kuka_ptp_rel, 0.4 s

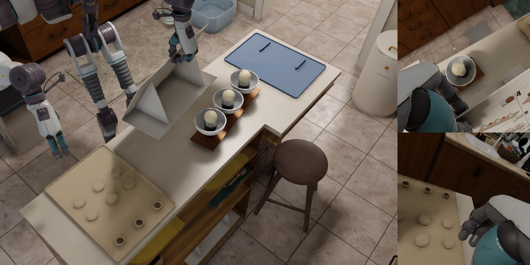R joints 104 85 -80 123 60 -71 58, 618 -449 207, -1 0 -100, 97 -26 -1, 63, tips 21 16 153, 34 99 155, 9 100 155. L joints 130 37 -91 105 102 -95 86, 616 45 345, -51 -16 -85, -81 -25 53, 0, tips 22 -49 153, 30 -66 154, 5 -66 154. Torso joints 491. Camera 1557 -551 1267, -50 38 -78, 60 80 0

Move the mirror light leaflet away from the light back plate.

R: PTP_REL {A1 0.00, A2 0.10, A3 0.00, A4 0.08, A5 0.01, A6 0.04, A7 0.00}
L: PTP_REL {A1 -3.27, A2 0.46, A3 -1.08, A4 1.14, A5 -3.38, A6 2.30, A7 0.40}
